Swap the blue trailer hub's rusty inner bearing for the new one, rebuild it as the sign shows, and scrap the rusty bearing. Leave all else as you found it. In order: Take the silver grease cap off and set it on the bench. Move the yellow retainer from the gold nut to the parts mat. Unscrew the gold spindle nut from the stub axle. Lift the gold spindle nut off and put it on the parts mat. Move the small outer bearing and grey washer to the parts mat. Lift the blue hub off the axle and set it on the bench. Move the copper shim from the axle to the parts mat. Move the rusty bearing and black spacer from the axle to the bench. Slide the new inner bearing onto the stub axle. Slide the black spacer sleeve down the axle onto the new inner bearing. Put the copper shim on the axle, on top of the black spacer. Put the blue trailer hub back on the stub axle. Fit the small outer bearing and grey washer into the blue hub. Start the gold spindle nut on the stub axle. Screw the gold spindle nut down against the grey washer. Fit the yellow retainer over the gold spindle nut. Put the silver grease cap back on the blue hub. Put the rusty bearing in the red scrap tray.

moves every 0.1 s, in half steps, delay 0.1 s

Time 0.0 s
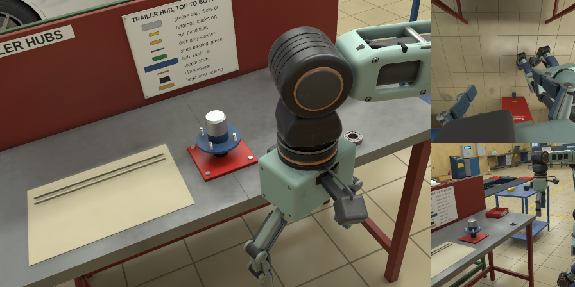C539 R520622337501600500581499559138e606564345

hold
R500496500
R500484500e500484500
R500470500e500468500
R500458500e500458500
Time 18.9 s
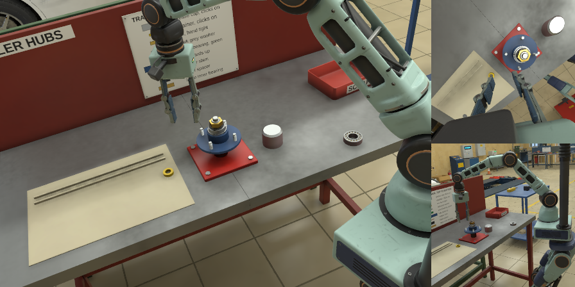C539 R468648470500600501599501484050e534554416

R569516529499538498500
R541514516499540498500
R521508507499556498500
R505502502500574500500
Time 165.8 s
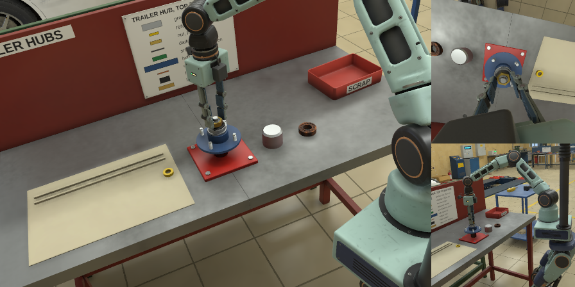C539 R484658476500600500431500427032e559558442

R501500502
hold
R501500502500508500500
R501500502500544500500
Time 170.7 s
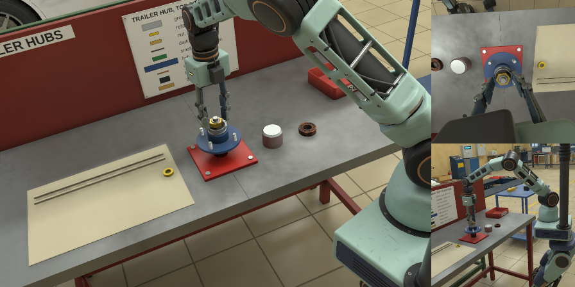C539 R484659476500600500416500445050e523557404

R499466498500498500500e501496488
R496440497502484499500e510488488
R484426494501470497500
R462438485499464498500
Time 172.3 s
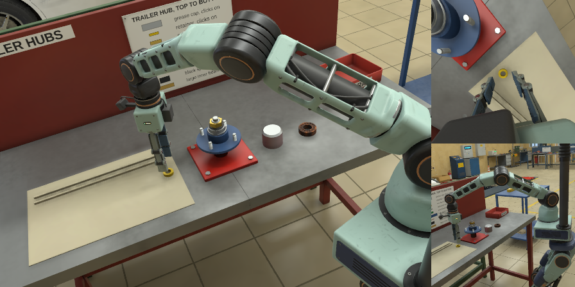C539 R446679462501600500495500400050e507577406

R502504499500412500500
R500498500500400500500
R500500500500396500500
R500500500500396500500
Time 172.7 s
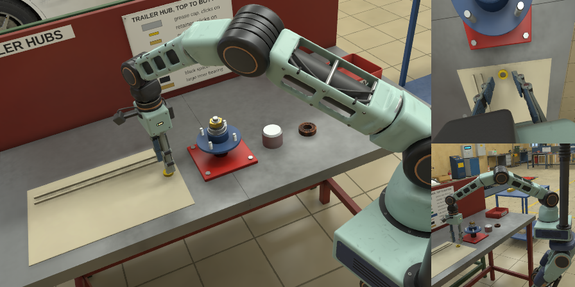C539 R447681462500600500557500418050e509577410

R500498500500398500500
R501498502500398500500
R501500502500396500500
R500502500500398500500
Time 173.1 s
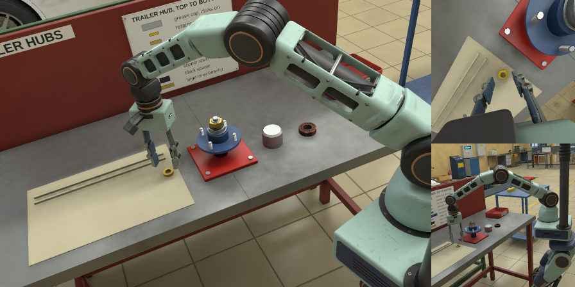C539 R447680462500600500598500482050e512575415

R500500500500406500500
R500500500500440500500
R500500500500478500500
hold
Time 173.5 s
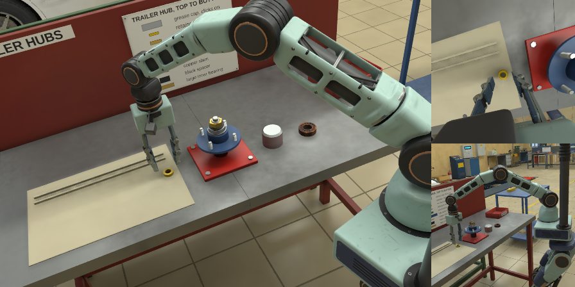C539 R447681462500600500593500537050e514575419

hold
R500510500
R500520500
R500528500
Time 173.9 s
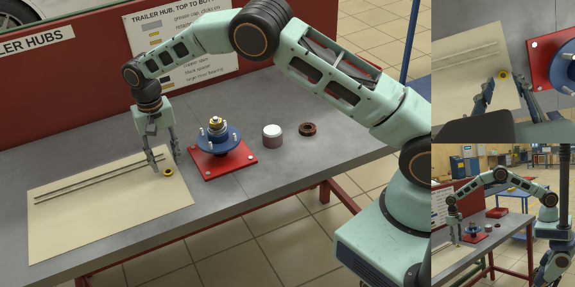C539 R447682462500600500593500537050e514575419

R500530500
R500522500
R500510500
hold
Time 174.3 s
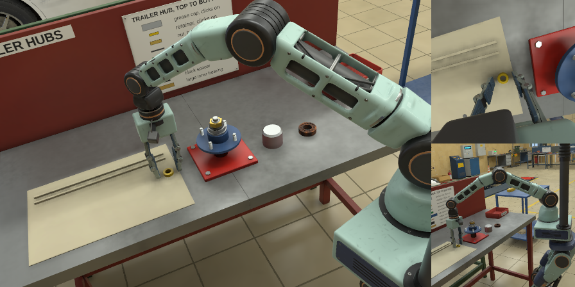C539 R447687462500600500593500537050e513578420

hold
R500500500501500502460
R500500500500500500460
R500498500500500500460
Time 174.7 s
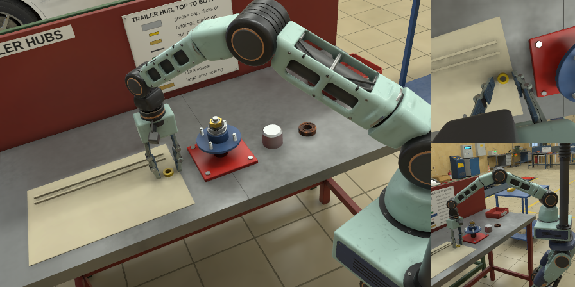C539 R447687462500600500593500537048e513577420

R498500501500500500460
R500500500500500500468
hold
hold
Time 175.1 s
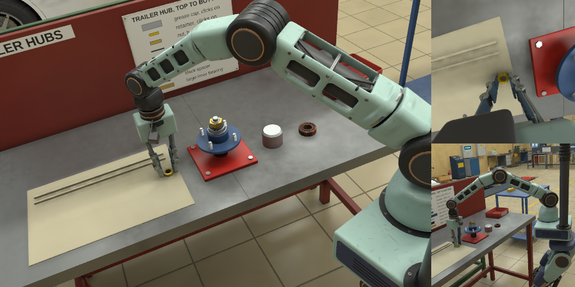C539 R447687462500600500593500537029e513578420

hold
hold
hold
R500488500
R500470500
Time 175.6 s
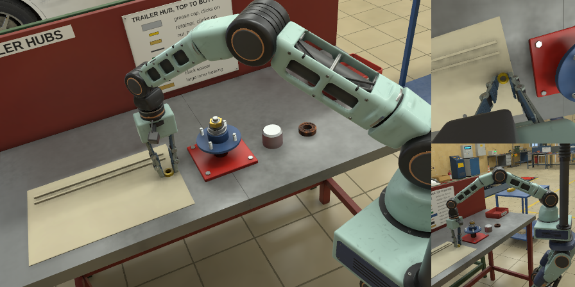C539 R447687462500600500593500537028e513578420

R500444500
R503424501
R511408504
R519406506
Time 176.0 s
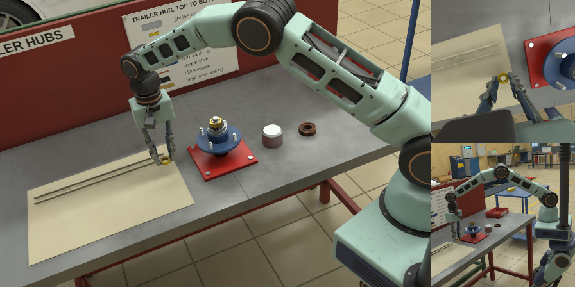C539 R447674462500600500593500537028e516572419

R532406511
R544414517
R560428522
R573444527
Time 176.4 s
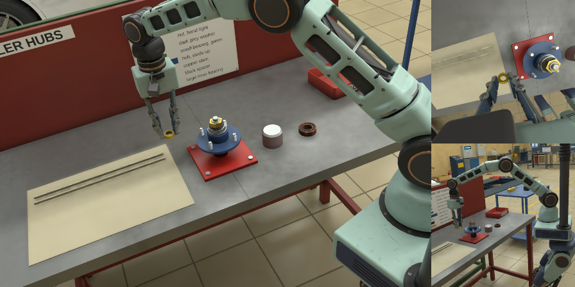C539 R455654465499600500593501537028e524562417

R585464532
R590484534
R585502534
R577512530
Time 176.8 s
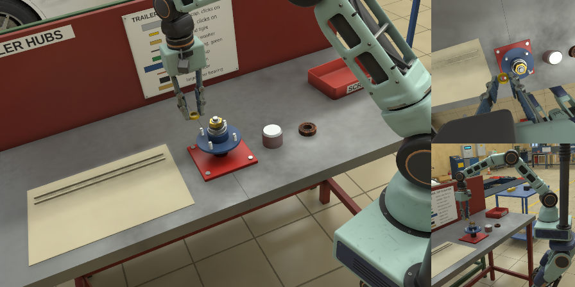C539 R473648472499600500593501536028e535553416

R556514519
R535512512502500499500
R514506506
hold
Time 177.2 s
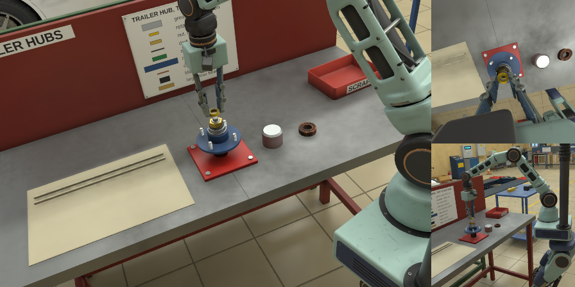C539 R484650476500600500593500537028e542549417

R500500500
hold
R500502500
R500508500
R500514500
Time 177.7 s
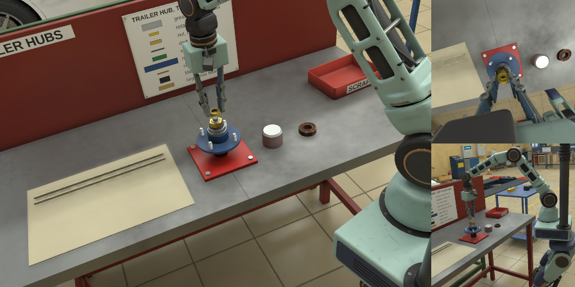C539 R484650476500600500593500537028e542549417

R500520500
R500522500
R500520500
R500520500
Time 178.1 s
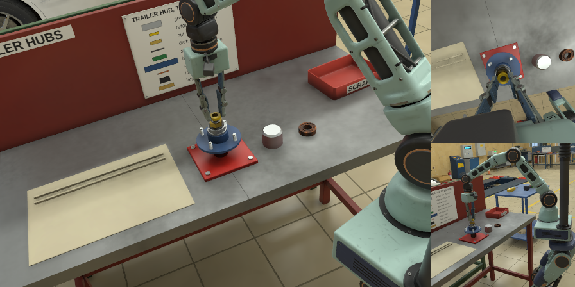C539 R484654476500600500593500537028e541550418

R500522500
R500530500
R500532500
hold
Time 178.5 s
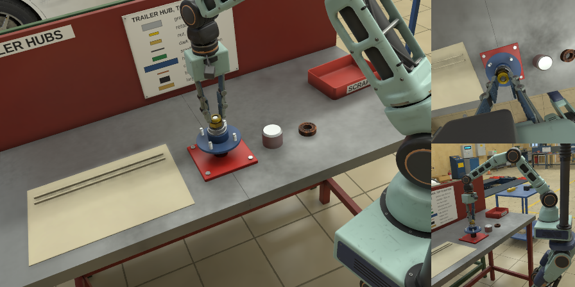C539 R484655476499600501593500537028e540550418

hold
R500518500
R500506500
R500500500
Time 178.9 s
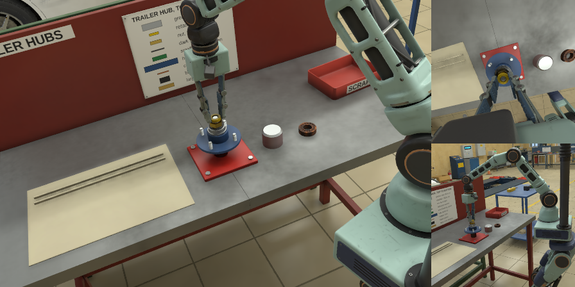C539 R484655476499600501593500537028e541550418

R500496500
hold
hold
R500498500
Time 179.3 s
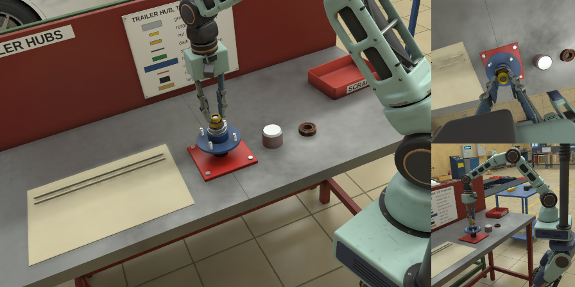C539 R484655476500600500593500537028e541550418

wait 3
R500494500
R500486500
R500484500
R500486500
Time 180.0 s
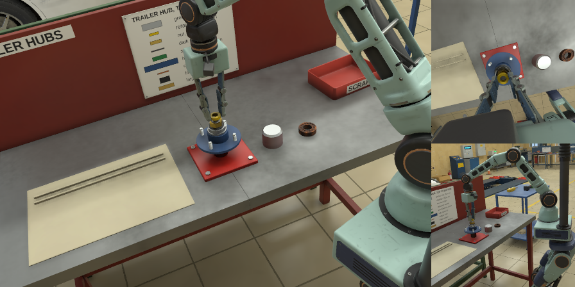C539 R484653476500600500593500537028e541550417

R500492500
hold
hold
hold
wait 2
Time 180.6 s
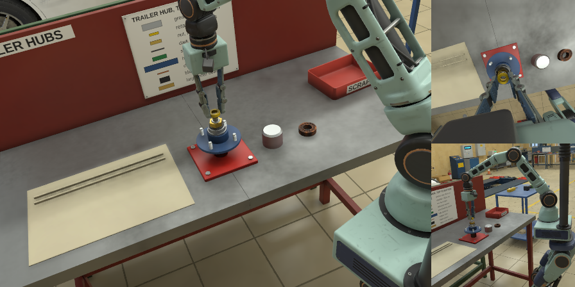C539 R484651476500600500593500537028e542549417

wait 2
R500516500
R500528500e487508500
R500524500
R500514500
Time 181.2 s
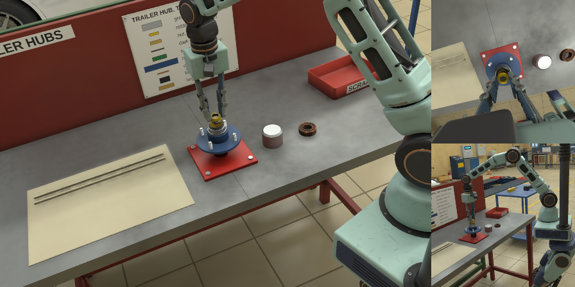C539 R484655476500600500593500537028e540550417

hold
hold
R500506500499500498521
hold
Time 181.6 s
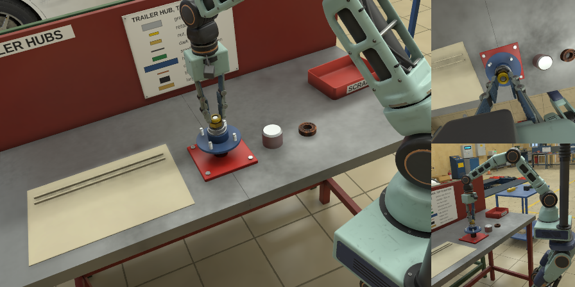C539 R484655476500600500593500537028e540550417

hold
hold
hold
hold
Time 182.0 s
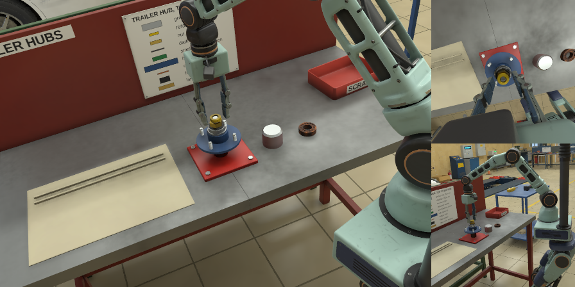C539 R484656476500600500593500537050e539551417

R500496500
R500488500
R500482500
R500482500
R500486500
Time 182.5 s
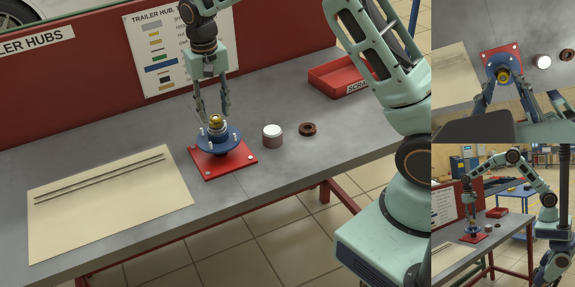C539 R484654476500600500593500537050e540550417

hold
hold
R500500500500500500468
hold
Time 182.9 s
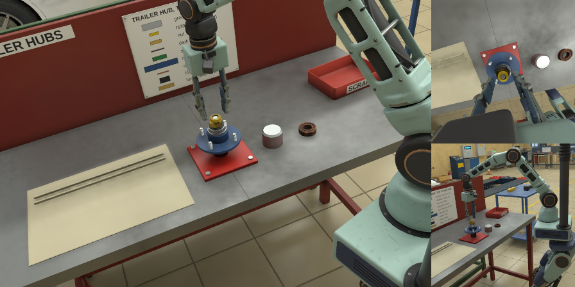C539 R484652476500600500593500537050e540550416

hold
hold
hold
hold
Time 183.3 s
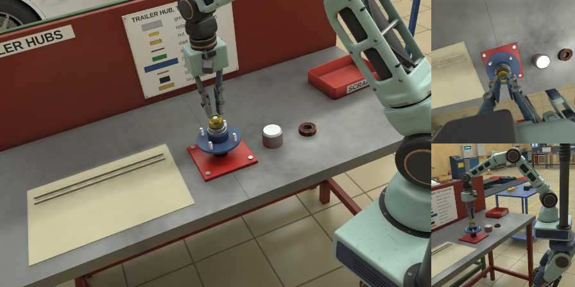C539 R484652476500600500593500537018e540550416

R500502500
R500508500
R500514500
R500520500
R500522500
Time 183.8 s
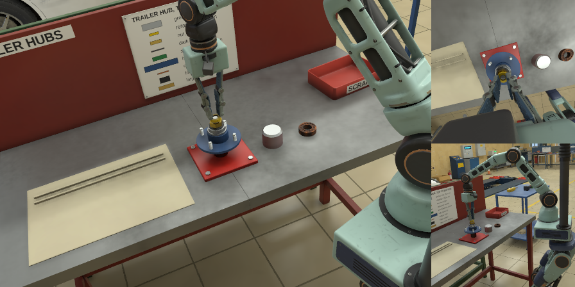C539 R484653476500600500593500537018e540550417

R500528500
R500536500
hold
R500536500
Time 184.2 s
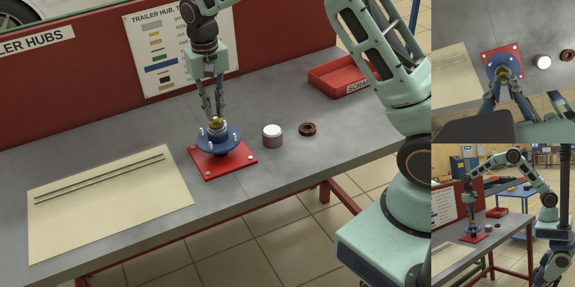C539 R484654476499600501593500537018e540550417

hold
hold
R500522500
R500510500
R500496500
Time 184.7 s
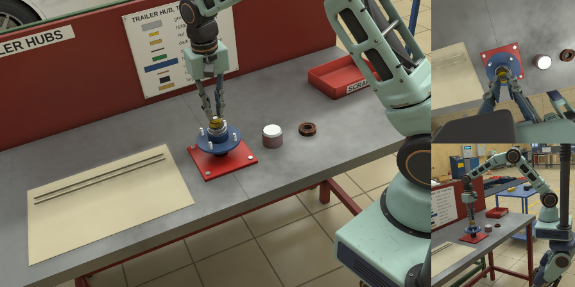C539 R484654476500600501593500537018e540550417

R500486500500500500532
R500484500
hold
hold
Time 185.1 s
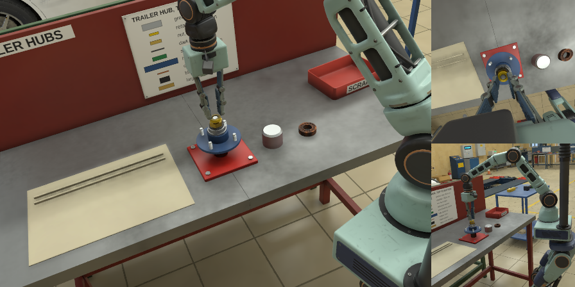C539 R484652476500600500593500537030e540550416

hold
hold
R500502500
R500514500
R500524500500500500460
